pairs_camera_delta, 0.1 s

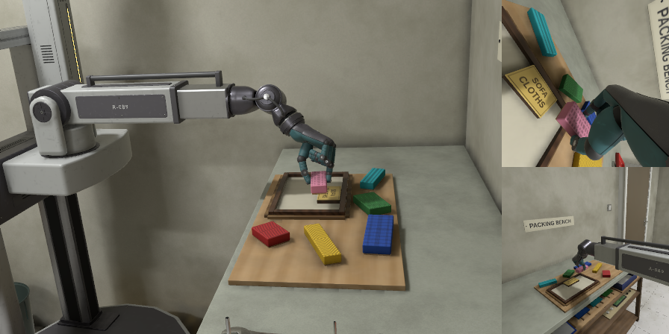R 171 26 1349, 5 99 -13, 98 -7 -17, 16, tips 16 17 122, 17 64 123, 7 33 70, -8 28 64, -17 31 56. Base. Camera 575, -8 -94 -32

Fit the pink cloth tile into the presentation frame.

position x=+18 y=-19 z=+53 rotation rx=+0.5 ry=+1.0 rz=+0.0 grip=-15 thumb thumb_x=+2 thumb_y=+23 thumb_z=-6 index index_x=+2 index_y=-22 index_z=-7 middle middle_x=+0 middle_y=+0 middle_z=+0 ring ring_x=+0 ring_y=+1 ring_z=-2 little little_x=+0 little_y=+0 little_z=+1 | base forward=+0 left=+0 turn_left=+0.0
